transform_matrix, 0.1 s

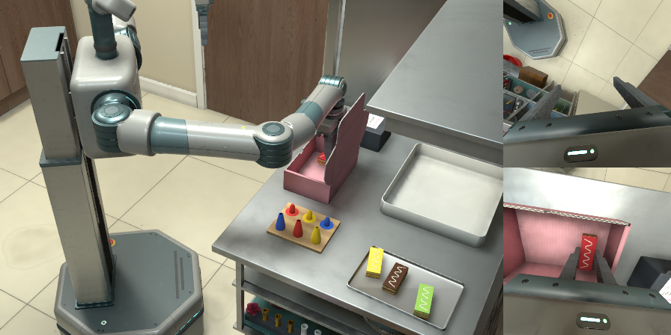R 722 -128 871, 8 -6 -100, 61 79 0, 34. L 359 484 1036, 0 0 -100, 0 100 0, 128. Base. Camera 256 -1600 2040, 11 78 -62, 99 -13 0
right matrix: -0.789 0.609 0.076 0.722 0.607 0.793 -0.058 -0.128 -0.096 0.000 -0.995 0.871; gripper: 0.034
left matrix: -1.000 0.000 -0.002 0.359 0.000 1.000 -0.002 0.484 0.002 -0.002 -1.000 1.036; gripper: 0.128
base: 0.000 0.000 0.000

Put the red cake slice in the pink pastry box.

right matrix: -0.789 0.609 0.075 0.722 0.607 0.793 -0.059 -0.128 -0.096 -0.001 -0.995 0.865; gripper: 0.046
left matrix: -1.000 0.000 -0.003 0.359 0.000 1.000 -0.001 0.484 0.003 -0.001 -1.000 1.036
